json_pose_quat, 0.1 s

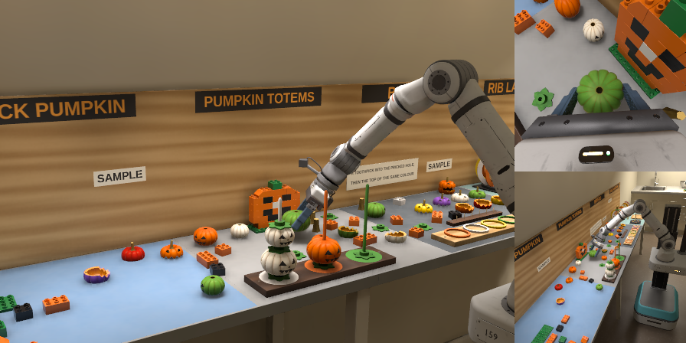R 251 -626 854, 47 -35 -81, -60 -80 0, 82. Base. Camera 1152 578 1334, -52 -82 -22, -84 54 1
{"arm": {"position": [0.251, -0.626, 0.854], "rotation": [0.098, 0.903, -0.298, 0.293], "gripper": 0.082}, "base": [0.000, 0.000, 0.000]}

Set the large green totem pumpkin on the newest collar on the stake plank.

{"arm": {"position": [0.245, -0.620, 0.907], "rotation": [0.128, 0.867, -0.391, 0.282], "gripper": 0.077}}
